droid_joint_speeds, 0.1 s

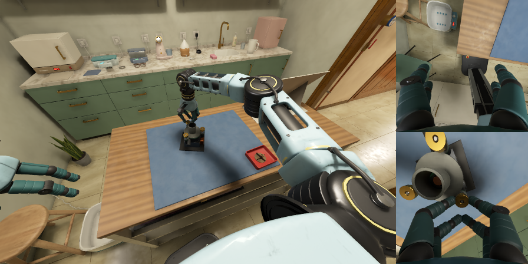R joints 95 29 -107 55 -78 80 166, 612 -249 116, 0 0 -100, 79 62 0, 18, tips 19 -17 130, 19 17 131, -19 6 127, -19 -6 127. L joints 132 63 -105 125 -62 98 -28, 352 214 296, 0 0 -100, 0 -100 0, 112, tips 19 66 131, 19 -66 131, -19 -66 131, -19 66 131. Torso joints 740. Base. Head -28 47. Camera 125 -37 580, 60 -33 -73, -47 -88 0

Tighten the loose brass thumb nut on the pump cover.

[-0.01, -0.01, 0.01, -0.01, -0.01, 0.01, -0.03, 0.97, -0.001, -0.032, 0.013, 0.000, 0.045, 0.020, 0.000, 0.026, 0.010, 0.000, -0.012, 0.010, 0.00, 0.00, 0.00, 0.00, 0.00, 0.00, 0.00, 0.00, 0.000, 0.000, 0.000, 0.000, 0.000, 0.000, 0.000, 0.000, 0.000, 0.000, 0.000, 0.000, 0.000, 0.000, 0.000, 0.00, 0.00, 0.00]
